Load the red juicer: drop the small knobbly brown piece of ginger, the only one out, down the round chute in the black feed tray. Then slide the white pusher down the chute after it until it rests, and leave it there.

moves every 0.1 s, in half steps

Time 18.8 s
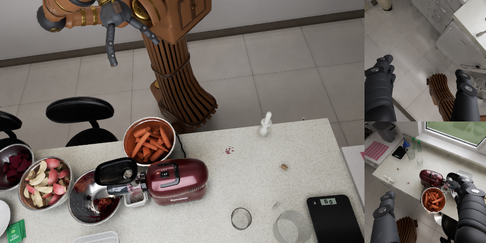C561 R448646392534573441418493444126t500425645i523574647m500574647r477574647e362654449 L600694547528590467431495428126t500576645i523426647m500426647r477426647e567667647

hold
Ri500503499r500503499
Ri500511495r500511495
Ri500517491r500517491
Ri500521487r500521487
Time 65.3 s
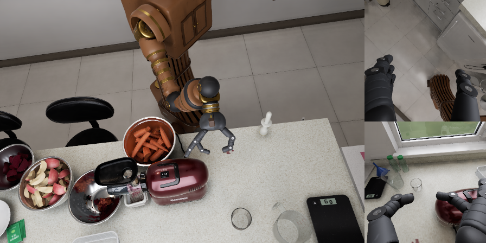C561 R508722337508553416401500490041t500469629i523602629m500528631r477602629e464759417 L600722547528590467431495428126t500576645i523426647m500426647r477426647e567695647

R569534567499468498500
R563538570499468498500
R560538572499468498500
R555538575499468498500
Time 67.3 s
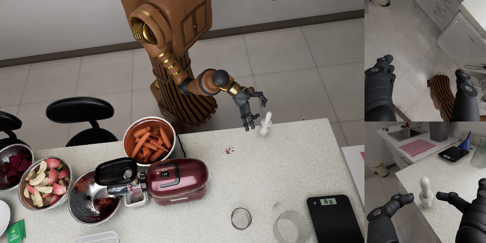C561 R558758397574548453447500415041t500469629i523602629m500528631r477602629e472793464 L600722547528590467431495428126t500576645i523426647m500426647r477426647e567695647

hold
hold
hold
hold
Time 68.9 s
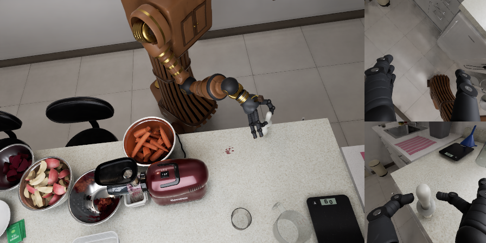C561 R567766391573550453446500416041t500469629i523602629m500528631r477602629e475791463 L600722547528590467431495428126t500576645i523426647m500426647r477426647e568695647

hold
Rt500506500m500495500
hold
Rm500495500
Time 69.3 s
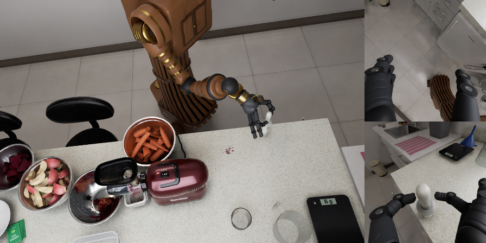C561 R567766391573550453446500416033t500473629i523602629m500524630r477602629e475791463 L600722547528590467431495428126t500576645i523426647m500426647r477426647e568695647

Rt500503500m500495500
Rt500502500m500495500
Rt500502500m500495500
Rt500503500m500495500
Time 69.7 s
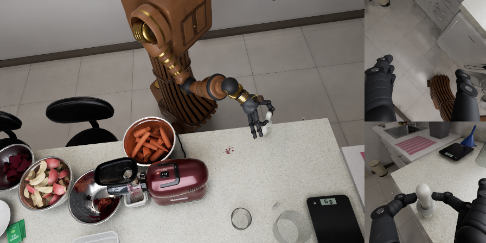C561 R567766391573550453446500416026t500476629i523602629m500519630r477602629e475791463 L600722547528590467431495428126t500576645i523426647m500426647r477426647e568695647

Rt500504500m500495500
Rt500504499m500495500
R500498500t500504499m500495500
Rt500504500m500495500
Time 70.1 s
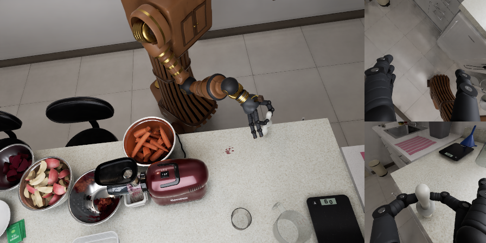C561 R567766391573550453446500416017t500479629i523602629m500514631r477602629e475791463 L600722547528590467431495428126t500576645i523426647m500426647r477426647e568695647

Rt500502499i500499501m500496498
Rt500505497i500497503m500491494r500495504
Rt500508495i500494505m500486491r500494505
Rt500508495i500494505r500494505
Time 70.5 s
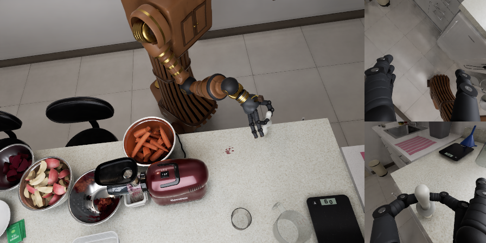C561 R567766391573550453446500416014t500480628i523598632m500512629r477598633e475791463 L600722547528590467431495428126t500576645i523426647m500426647r477426647e568695647

Rt500509496i500494505r500494505
Rt500506498i500494505m500491497r500493505
Rt500504499i500493505m500494498r500493505
Ri500493504r500493504
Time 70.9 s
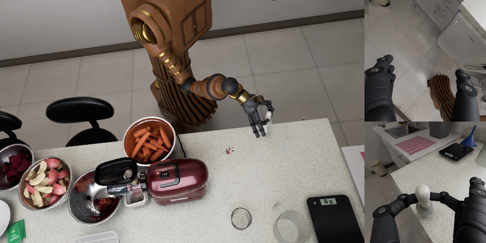C561 R567766391573550453446500416015t500480629i523591638m500513630r477590639e475791463 L600722547528590467431495428126t500576645i523426647m500426647r477426647e568695647

Ri500493504m500493497r500493504
Ri500493504r500493504
Ri500493504r500493504
Ri500493504r500493503
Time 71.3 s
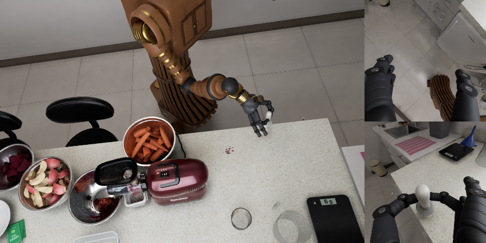C561 R567766391573550453446500416015t500480629i523583643m500513630r477582643e475791463 L600722547528590467431495428126t500576645i523426647m500426647r477426647e568695647

hold
hold
hold
hold
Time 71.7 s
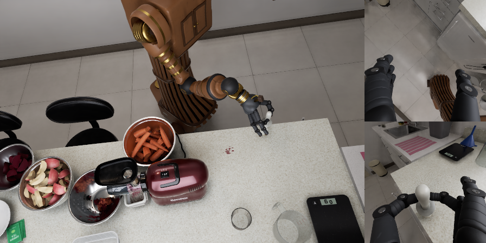C561 R567766391573550453446500416015t500480629i523579645m500513630r477578645e475791463 L600722547528590467431495428126t500576645i523426647m500426647r477426647e568695647

hold
hold
hold
hold
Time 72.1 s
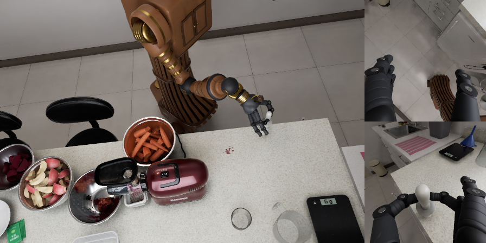C561 R567766391573550453446500416015t500480629i523579645m500513630r477578645e475791463 L600722547528590467431495428126t500576645i523426647m500426647r477426647e568695647

hold
hold
hold
hold
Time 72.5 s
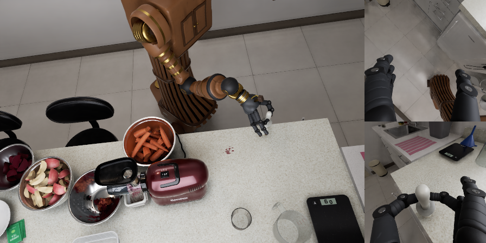C561 R567766391573550453446500416015t500480629i523579645m500513630r477578645e475791463 L600722547528590467431495428126t500576645i523426647m500426647r477426647e568695647

hold
hold
hold
hold
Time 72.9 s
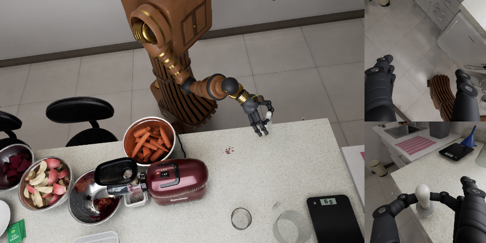C561 R567766391573550453446500416015t500480629i523579645m500513630r477578645e475791463 L600722547528590467431495428126t500576645i523426647m500426647r477426647e568695647

hold
hold
R498484501
R496468498
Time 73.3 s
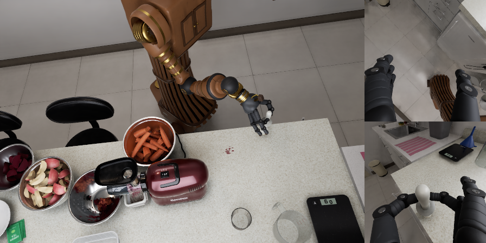C561 R567764391573550453446500416015t500480629i523579645m500513630r477578645e476791463 L600722547528590467431495428126t500576645i523426647m500426647r477426647e568695647

R491450489500504500500
R483436478500508500500
R469428462500514500500
R456428447501518502500
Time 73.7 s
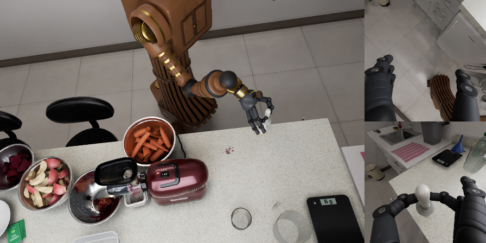C561 R562750384569550448440500420015t500480629i523579645m500513630r477578645e478785455 L600722547528590467431495428126t500576645i523426647m500426647r477426647e568695647

R448434438500522500500
R444440435500524500500
R442446432500524500500
R441448430500526500500
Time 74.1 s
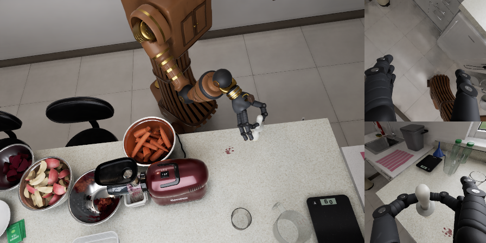C561 R551739371560550438428500431015t500480629i523579645m500513630r477578645e475778440 L600722547528590467431495428126t500576645i523426647m500426647r477426647e568695647

R441454430500526500500
R440456428500526500500
R437456428498526501500
R437456430498528501500
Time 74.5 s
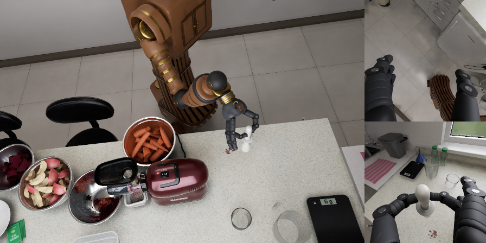C561 R535727353545550426414500448015t500480629i523579645m500513630r477578645e470769428 L600722547528590467431495428126t500576645i523426647m500426647r477426647e568695647

R434458434500528500500
R430458439500528500500
R425456442500528500500
R424456445500528500500
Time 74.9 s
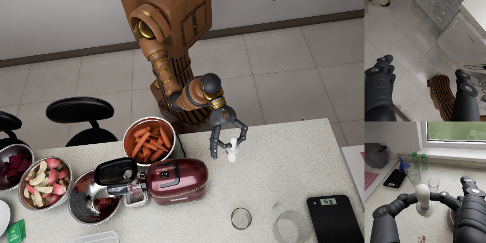C561 R519718339528550418405501468015t500480629i523579645m500513630r477578645e466761419 L600722547528590467431495428126t500576645i523426647m500426647r477426647e568695647

R421456451498528501500
R417456456498528501500
R415456461501528502500
R414456467500528500500
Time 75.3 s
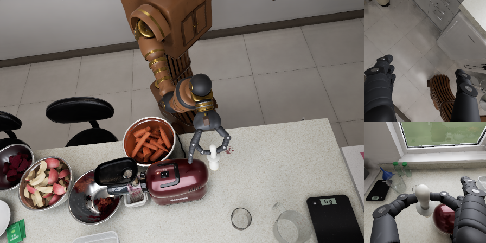C561 R500709329510550414401500488015t500480629i523579645m500513630r477578645e460752412 L600722547528590467431495428126t500576645i523426647m500426647r477426647e568695647

R411456470500528500500
R409456474500528500500
R407456482498528501500
R407458487498528501500
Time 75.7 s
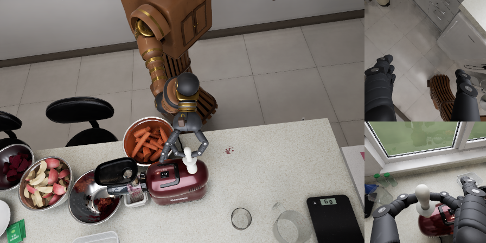C561 R480699324492550414400500509015t500480629i523579645m500513630r477578645e454744407 L600722547528590467431495428126t500576645i523426647m500426647r477426647e568695647

R404460491500526500500
R404460493500526500500
R404460498501526502500
R404462498501526502500
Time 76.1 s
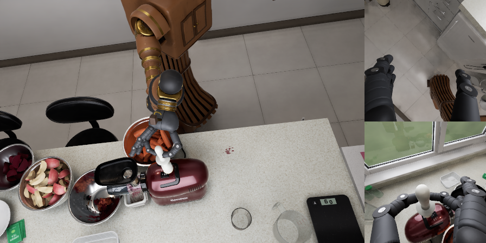C561 R461692323477550417404500526015t500480629i523579645m500513630r477578645e446737404 L600722547528590467431495428126t500576645i523426647m500426647r477426647e568695647

R402466499500526500500
R401468500500526500500
R400474498500528500500
R400484498500528500500
